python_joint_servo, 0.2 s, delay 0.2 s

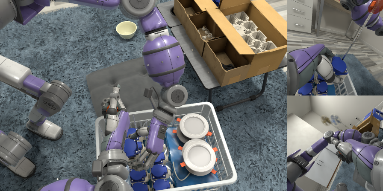R joints 89 21 -43 83 -47 86 -167, 463 33 635, -94 33 3, 33 94 1, 0, tips 65 95 80, 22 54 82, 4 52 84, -12 52 81. L joints 125 32 -127 72 3 45 118, 536 40 391, -61 -50 -62, -63 78 0, 64, tips 15 -5 124, 21 -80 125, 4 -88 125, -13 -83 121. Torso joints 23. Camera 751 -225 1166, -29 50 -82, 89 44 -4
right.servo_j([1.553, 0.371, -0.755, 1.456, -0.828, 1.506, -2.922])
right.gripper.move(0.000)
right.move_thumb(0.065, 0.095, 0.080)
right.move_index(0.022, 0.054, 0.082)
right.move_middle(0.004, 0.052, 0.084)
right.move_ring(-0.012, 0.052, 0.081)
left.servo_j([2.173, 0.559, -2.221, 1.249, 0.061, 0.791, 2.067])
left.gripper.move(0.064)
left.move_thumb(0.015, -0.005, 0.124)
left.move_index(0.021, -0.080, 0.125)
left.move_middle(0.004, -0.088, 0.125)
left.move_ring(-0.013, -0.083, 0.121)
torso.move(0.023)

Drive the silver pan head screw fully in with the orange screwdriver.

right.servo_j([1.699, 0.240, -0.833, 1.183, -0.770, 1.859, -2.990])
right.move_thumb(0.065, 0.096, 0.080)
right.move_index(0.025, 0.057, 0.083)
right.move_middle(0.003, 0.054, 0.085)
left.servo_j([2.098, 0.279, -2.192, 0.753, -0.108, 1.290, 2.063])
left.gripper.move(0.049)
left.move_thumb(0.016, -0.044, 0.118)
left.move_index(0.021, -0.057, 0.121)
left.move_middle(0.004, -0.076, 0.123)
left.move_ring(-0.012, -0.079, 0.121)
torso.move(0.021)
